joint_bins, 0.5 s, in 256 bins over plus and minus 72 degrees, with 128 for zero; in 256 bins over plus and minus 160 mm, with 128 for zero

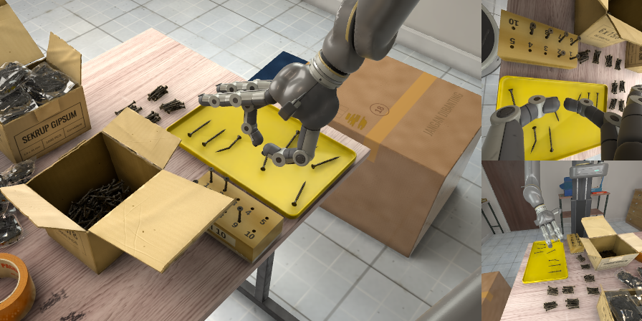R joints 39 66 11 94 36 33 -102, 605 -163 830, 27 42 -87, 89 22 39, 6, tips 0 -15 158, 30 122 159, 0 13 160, -30 125 157. Torso joints 911. Camera 107 292 1487, 54 -44 -72, -61 -79 4

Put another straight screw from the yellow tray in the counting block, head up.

104 124 111 128 120 111 139 10 128 128 128 128 128 128 128 128 128 128 128 128 128
